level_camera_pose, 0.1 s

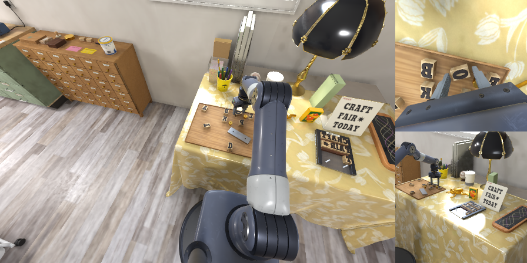R 262 717 631, 0 100 1, 97 0 25, 54. Base. Camera 751, 0 83 56, 100 0 0
R565679408500600501597500525054 B500500500

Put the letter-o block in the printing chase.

R566679408500600501597500525035
